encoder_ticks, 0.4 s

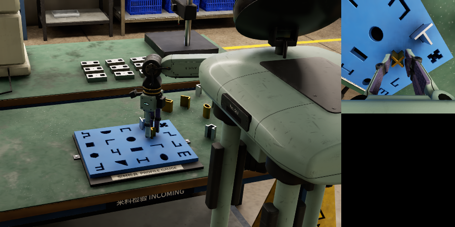R joints 37 107 -91 104 -74 84 18, 701 133 42, 1 0 -100, 74 -68 1, 35. Torso joints 619. Base. Camera -737 597 851, 84 -31 -44, -33 -94 4
2472,3268,1007,3232,1206,3009,2258,35,619,0,0,2048

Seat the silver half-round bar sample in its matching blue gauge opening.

2481,3286,1032,3226,1230,3029,2249,35,619,0,0,2048
